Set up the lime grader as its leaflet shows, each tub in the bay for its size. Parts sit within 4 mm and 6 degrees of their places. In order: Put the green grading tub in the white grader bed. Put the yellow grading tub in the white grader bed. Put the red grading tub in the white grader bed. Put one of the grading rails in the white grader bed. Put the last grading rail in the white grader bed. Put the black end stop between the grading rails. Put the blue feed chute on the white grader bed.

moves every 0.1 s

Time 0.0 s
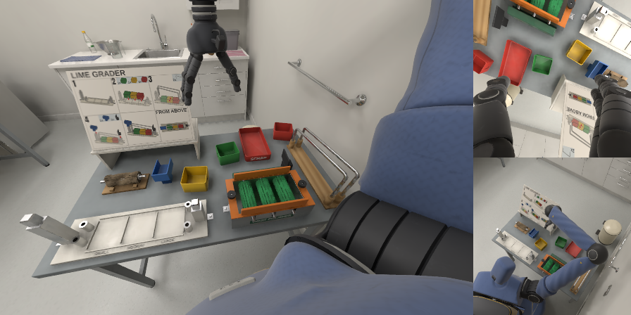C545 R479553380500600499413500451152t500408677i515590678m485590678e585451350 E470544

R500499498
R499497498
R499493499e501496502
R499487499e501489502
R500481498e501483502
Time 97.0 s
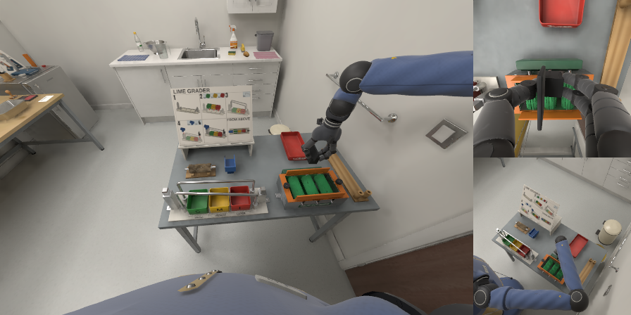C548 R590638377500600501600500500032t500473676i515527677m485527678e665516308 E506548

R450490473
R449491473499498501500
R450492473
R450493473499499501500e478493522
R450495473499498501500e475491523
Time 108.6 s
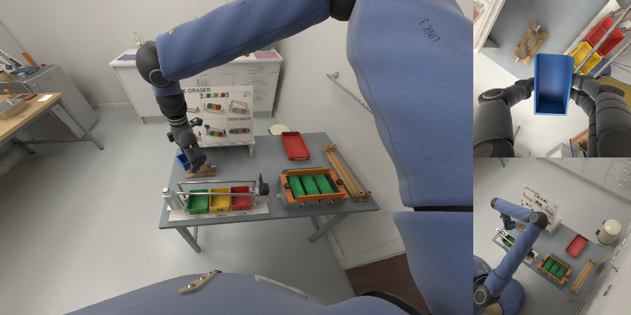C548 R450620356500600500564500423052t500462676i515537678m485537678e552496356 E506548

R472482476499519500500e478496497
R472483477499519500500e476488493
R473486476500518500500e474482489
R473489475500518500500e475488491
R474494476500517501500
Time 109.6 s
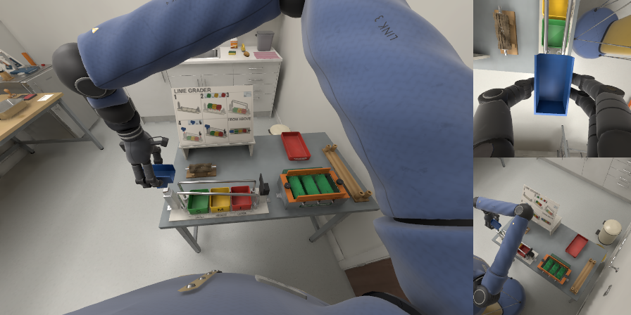C548 R426617335500600499509499400052t500462676i515537678m485537678e527496353 E506548

R498517497500501501500
R500512498
R501506499
hold
hold
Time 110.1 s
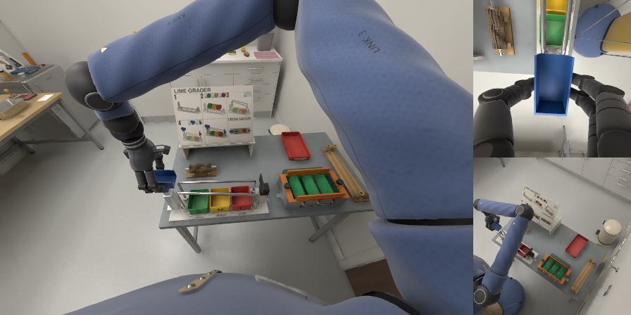C548 R425624335499600499508499400052t500462676i515537678m485537678e526501355 E506548

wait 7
R501499499
hold
hold
hold
R499499499
R497501499
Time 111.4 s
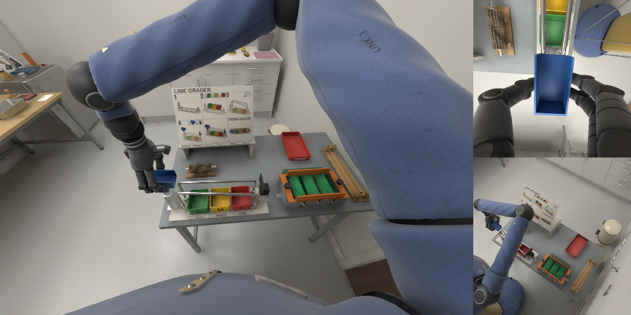C548 R425624335499600499508499400052t500462676i515537678m485537678e526501355 E506548

R497503499500501499500
R498504499
R500504499
R501504499
R501504499
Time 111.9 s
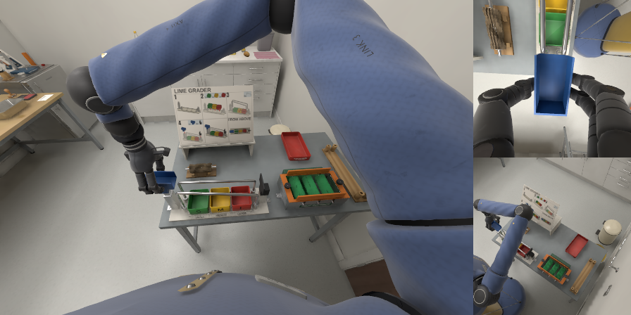C548 R425626335500600499508499400052t500462676i515537678m485537678e525502355 E506548

R500505499
R500508499
R500499499
hold
hold
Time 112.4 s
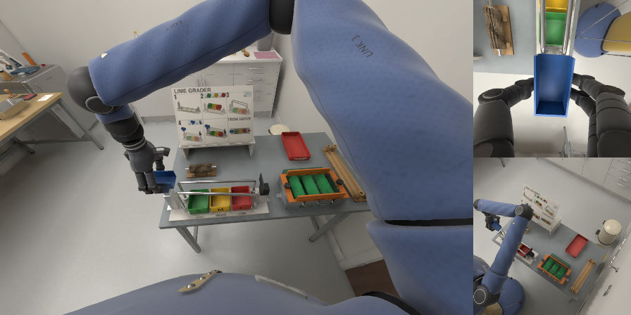C548 R425626335500600499508499400052t500462676i515537677m485537678e525502355 E506548

hold
hold
hold
R500500499
R500502499501500501500
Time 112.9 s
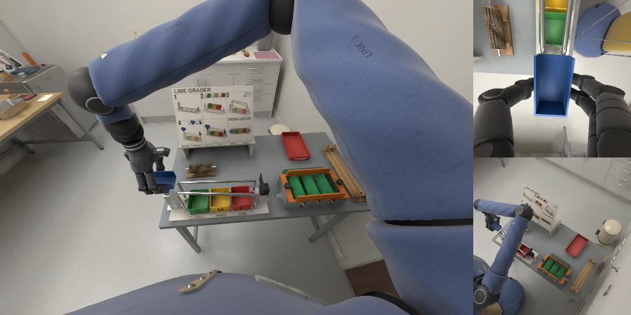C548 R425626335500600499508499400052t500462676i515537677m485537678e524503355 E506548

R500503499
R501505499
R500507499
R500499499
hold
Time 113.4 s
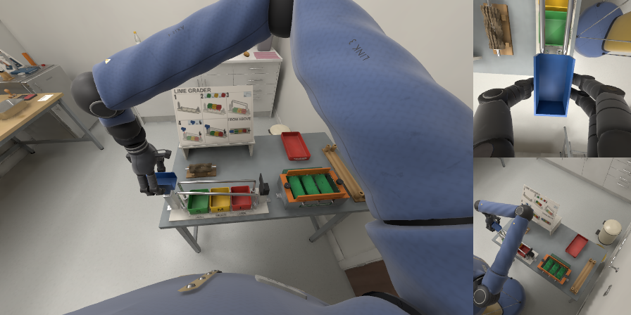C548 R425628335500600500508500400052t500462676i515537677m485537678e525504356 E506548

hold
hold
hold
R499492499
R499486499
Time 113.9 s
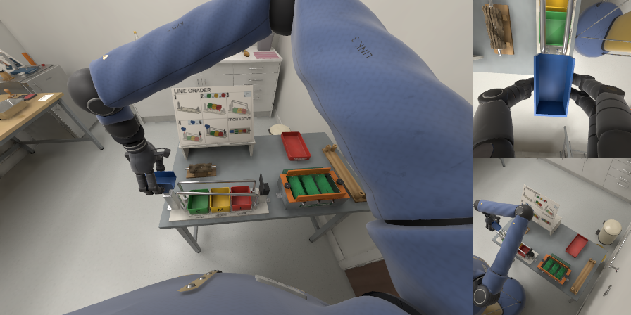C548 R424626335499600500508500400052t500462676i515537677m485537678e525502355 E506548

R500489499
hold
hold
hold
R500498499
R500498499
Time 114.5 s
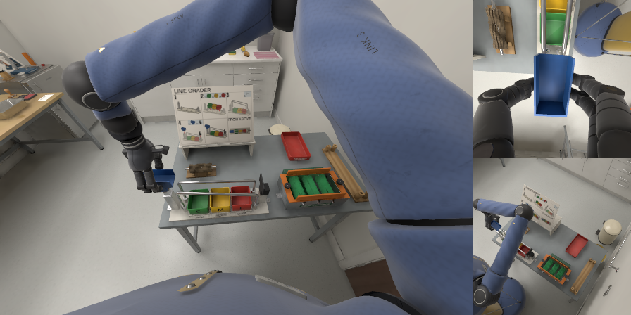C548 R424623335499600500508500400052t500462676i515537677m485537678e525501355 E506548

hold
hold
R500500499499500501500
R501502499
R501503499500500502500
R500503499
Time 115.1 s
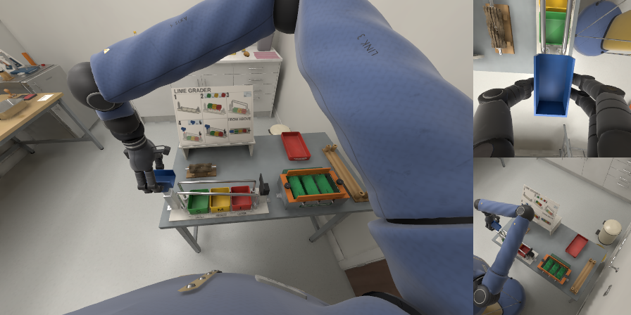C548 R425624335498600499508499400052t500462676i515537677m485537678e527502356 E506548

R500503499
R500504499
R500504499
R500504499
R500504499
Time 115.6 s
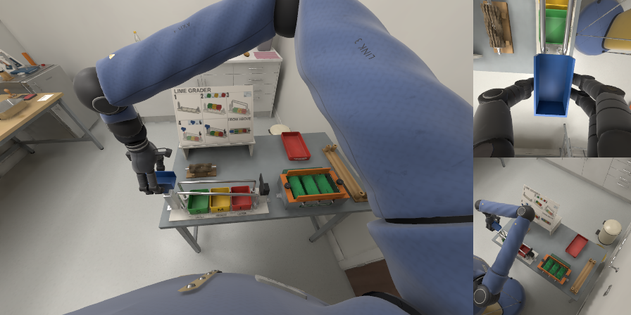C548 R425627335497600499508499400052t500462676i515537677m485537678e527504356 E506548

R500506499
R500508499
R500499499
hold
hold
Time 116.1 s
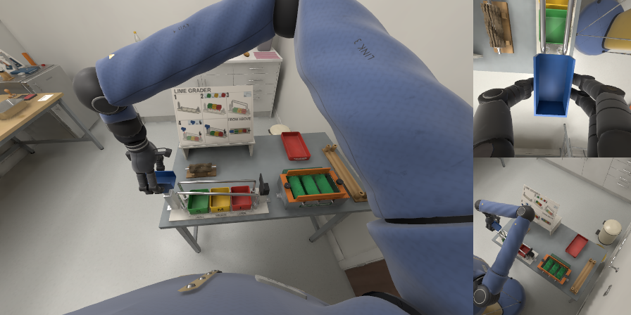C548 R425627335497600499507499400052t500462676i515537677m485537678e527504357 E506548

hold
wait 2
R500501499t500518495i500486497m500486497
R500503499
R500504499
R500506499
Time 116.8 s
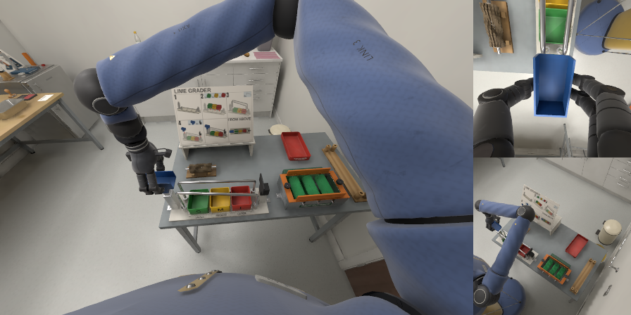C548 R424627335497600499508499400052t500462676i515537677m485537678e527505357 E506548

R500508499
R500499499t500519495i500485498m500485497
hold
hold
hold
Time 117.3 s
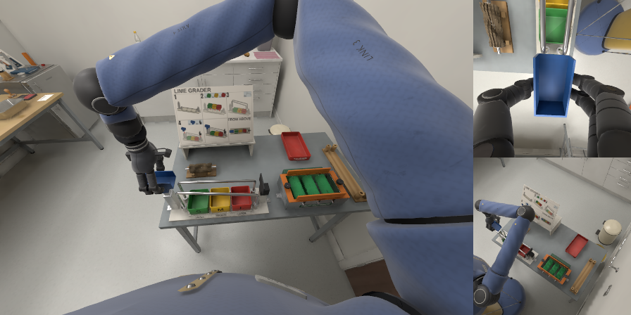C548 R424627335497600499507499400052t500462676i515537678m485537678e527505356 E506548

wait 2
R500500499
R500501499
hold
R500499499
hold
R501499498
R500498498
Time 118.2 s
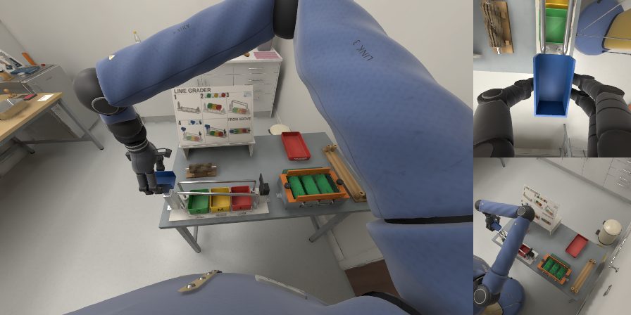C548 R424627335497600499508499400052t500462676i515537678m485537678e527505357 E506548

R498498499
R498499499
R499500499
R500501499
R500502499
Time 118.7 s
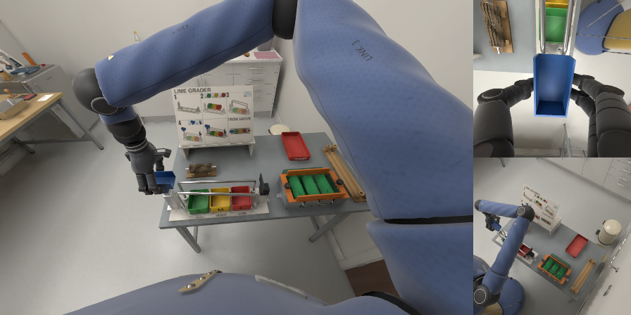C548 R424627335497600499507499400052t500462676i515537678m485537678e526505357 E506548

hold
R501501499
R501500500
R501499501
hold
R501498499
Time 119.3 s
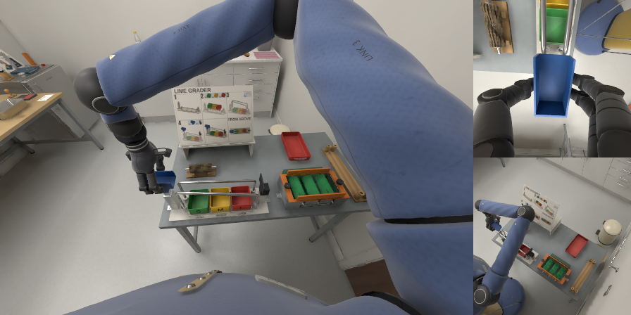C548 R424627336497600499507499400052t500462676i515537678m485537678e527505357 E506548

R502499499
R501500499
R500501499
hold
R499501499
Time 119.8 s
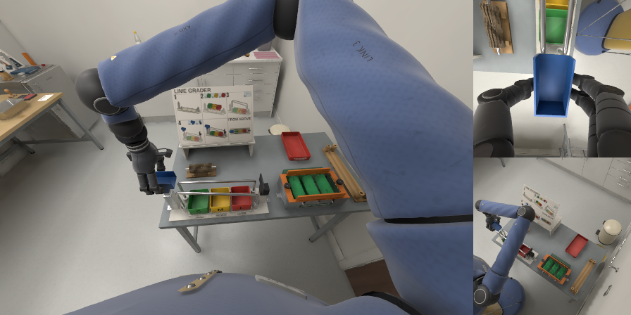C548 R425627335497600499508499400052t500462676i515537678m485537678e527505357 E506548

hold
R500501500
R500501500500500500500
R500502499499500500500
R500502499499500500500
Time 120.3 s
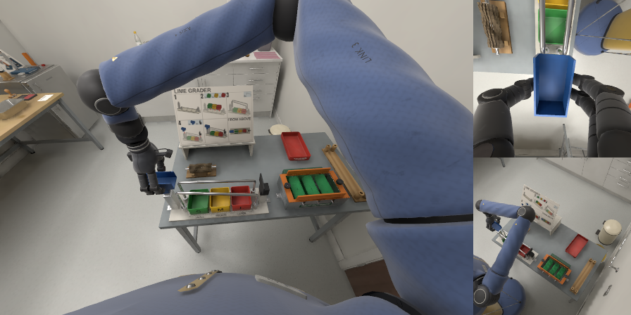C548 R425628335497600498508498400052t500462676i515537678m485537678e527506357 E506548

R499501499498499499500
hold
R500500498
R500501498500500500500
R500502498
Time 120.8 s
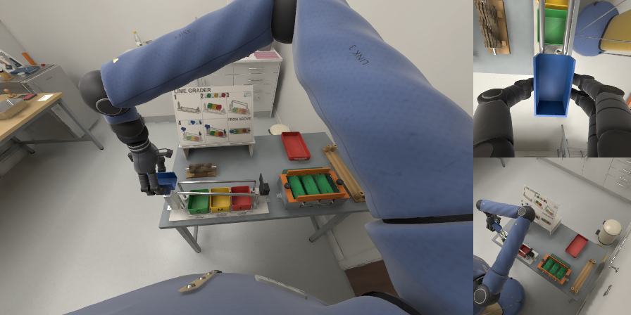C548 R425629335499600496508496400052t500462676i515537678m485537678e527507357 E506548

hold
R500501499501500500500
R500502498
R500502498501500500500
R500501499
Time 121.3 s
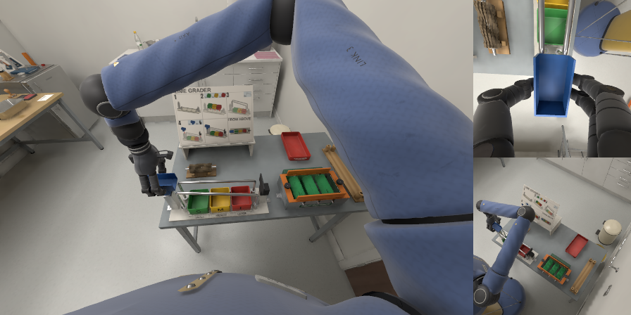C548 R425631335499600497508497400052t500462676i515537678m485537678e526507357 E506548

R500501499501500500500
R500501499
R499501499
R499501499501500500500
R500502499
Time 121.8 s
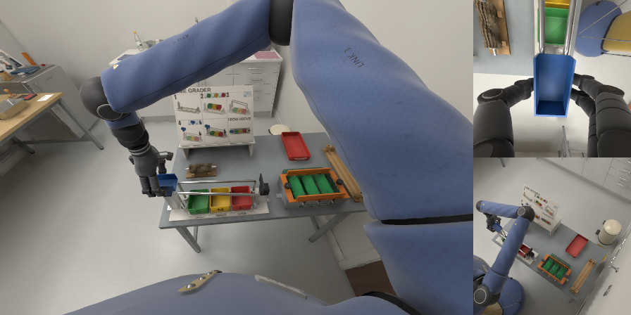C548 R425632335499600498508498400052t500462676i515537678m485537678e525508357 E506548

R500502499
R500502499500500499500
hold
R499501499
R500501499500501500500
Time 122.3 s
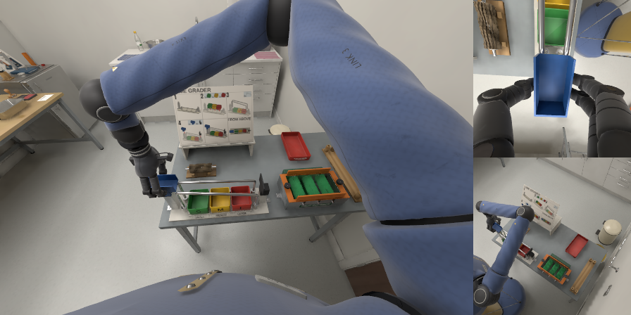C548 R425633335500600498508498400052t500462676i515537678m485537678e524508357 E506548

hold
R500502499
hold
R499501499500499501500
hold
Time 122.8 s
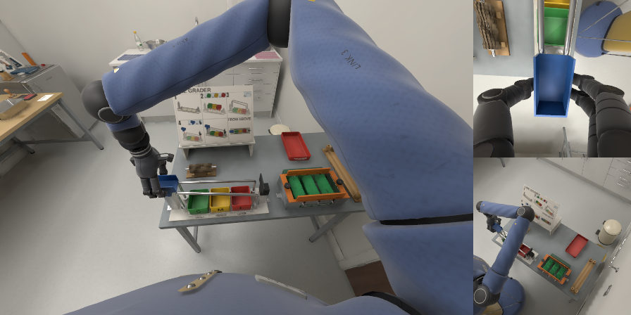C548 R425633335499600498508498400052t500462676i515537678m485537678e525509358 E506548

R500501499501499501500
R500502499
hold
R499501499
R500501499500501500500
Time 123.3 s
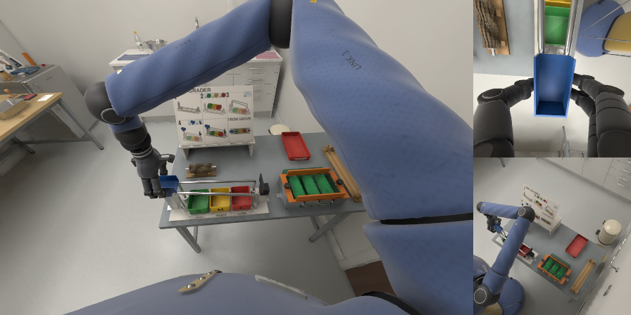C548 R425634335498600498509499400052t500462676i515537678m485537678e526509358 E506548

R500501499
R500502499500501501500
hold
R500502499500501500500
R499501499
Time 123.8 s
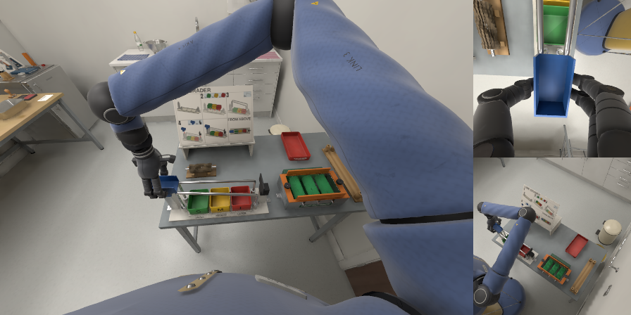C548 R425634335497600498507498400052t500462676i515537678m485537678e527510359 E506548

R499501499500500500500
R499499499
hold
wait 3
R500499499t500517496i500486497m500487498
Rt500508499i500494499m500494499
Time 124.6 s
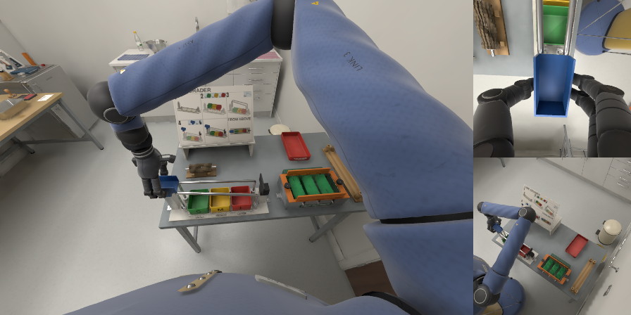C548 R425634335497600498507498400052t500462676i515537678m485537678e527510358 E506548

R500498499t500499500i500501500m500501500
R500497499t500498500i500502500m500502500
R500497499t500497500i500503500m500503500
R499495499t500497500i500504500m500504500
R499490499t500491500i500509500m500509500
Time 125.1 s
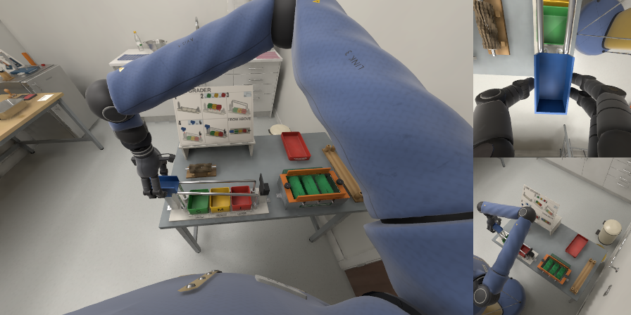C548 R425633335497600498507498400060t500458676i515541678m485541678e527509358 E506548

R500482499t500488500i500512500m500512500
R500473499i500510500
R500465498t500494500m500506500
R502457496
R504453492e510468489
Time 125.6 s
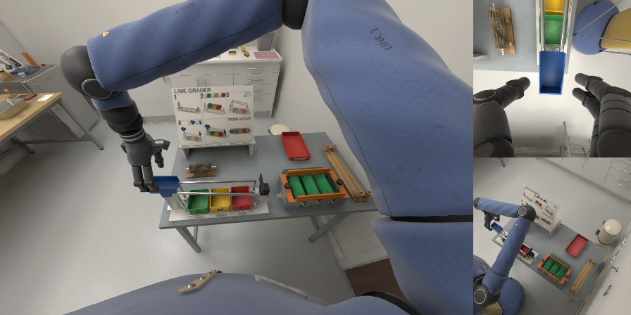C548 R426615334497600498507498400083t500447676i515552678m485552678e530500356 E506548

R506456488e509456482
R508463484e510458481
R509470483e511473487
R509477483
R508482486
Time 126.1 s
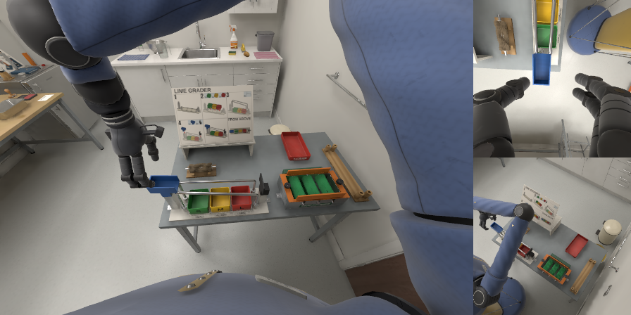C548 R430598327497600499507499400083t500446676i515552678m485552678e536482348 E506548

R506487489
R503493493
hold
hold
hold
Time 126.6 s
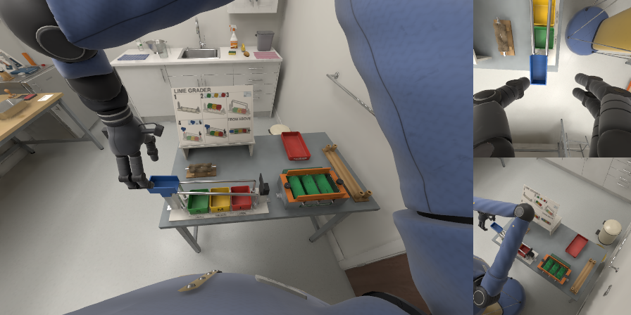C548 R432596324497600498507498400083t500446676i515552678m485552678e537481347 E506548

hold
hold
hold
hold
hold
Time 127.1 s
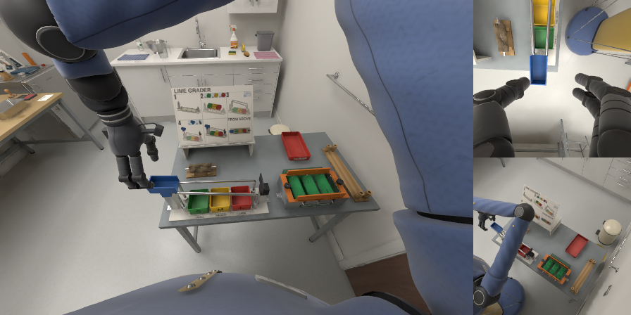C548 R432596324497600498507498400083t500446676i515552678m485552678e537481347 E506548

hold
hold
hold
hold
hold
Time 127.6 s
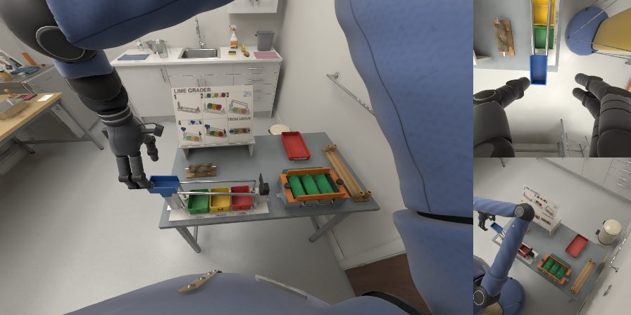C548 R432596324497600498507498400083t500446676i515552678m485552678e537481347 E506548

done
